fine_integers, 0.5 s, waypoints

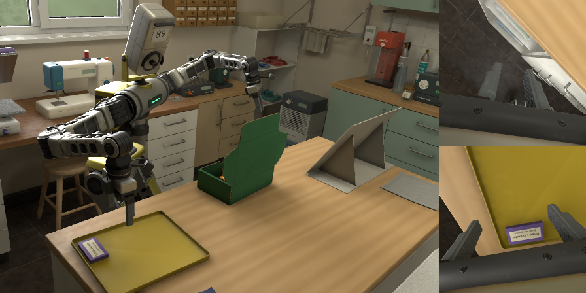R 302 -595 97, 0 1 -100, 85 -52 0, 101. L 488 316 171, 34 1 -94, 5 -100 0, 34. Base. Camera 831 -1465 756, -26 88 -40, 95 31 8
30164,-59514,9691,-27362,-15279,-146,10093,48756,31611,17097,-30859,-722,-5462,3444,0,0,0

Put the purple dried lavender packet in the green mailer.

26901,-67473,8763,-27437,-15251,-59,10593,48700,31674,17059,-30883,-593,-5466,3444,0,-4,-4
